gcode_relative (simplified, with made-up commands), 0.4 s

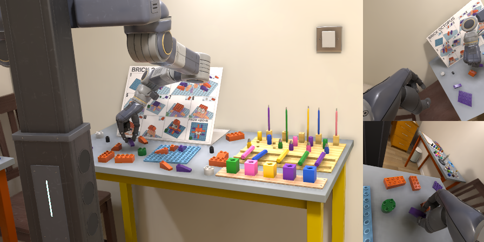R 460 45 40, 0 0 -100, -61 79 0, 4, tips 15 32 124, 16 58 125, 7 44 64, -9 41 57, -21 41 52. L 403 320 312, 0 -1 -100, -99 17 0, 14, tips 15 -26 124, 15 -68 126, 6 -44 74, -10 -40 66, -21 -39 60. Base. Camera -1179 -675 600, 92 29 -27, 28 -96 -7

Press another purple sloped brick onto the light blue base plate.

T1 G91 G1 X-0.6 Y-5.1 Z26.9 A0.0 B0.0 C-4.6 S0.0
T1 M100 (middle) 0.0 0.6 -1.5
T1 M100 (little) -0.3 0.9 -0.6
T2 G91 G1 X0.0 Y0.0 Z0.0 A0.0 B0.0 C0.0 S14.5
